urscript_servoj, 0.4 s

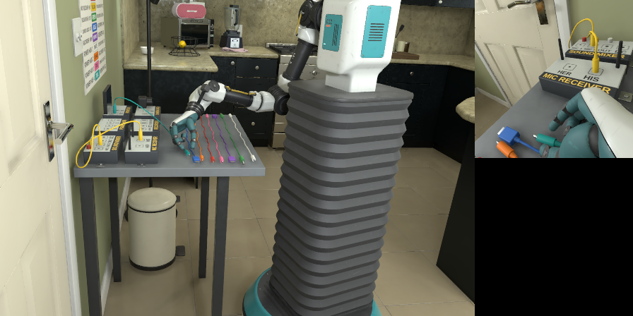R joints 7 13 99 53 -62 14, 495 -153 878, 1 73 -68, 100 -1 0, 10, tips 15 29 125, 15 64 126, 6 43 74, -10 40 66, -21 39 59. Torso joints 415. Base. Camera 954 1134 1338, -42 -84 -34, -90 43 6
servoj([0.1153, 0.2322, 1.7199, 0.9173, -1.0798, 0.2429])
rq_move(228)
set_thumb([0.015, 0.029, 0.125])
set_index([0.015, 0.064, 0.126])
set_middle([0.006, 0.043, 0.074])
set_ring([-0.010, 0.040, 0.066])
set_little([-0.021, 0.039, 0.059])
set_torso([0.415])
set_base([0.000, 0.000, 0.0000])

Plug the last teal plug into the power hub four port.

servoj([0.0902, 0.1949, 1.7233, 0.8448, -1.0270, 0.2834])
rq_move(229)
set_little([-0.022, 0.039, 0.059])
set_base([0.000, 0.000, -0.0001])
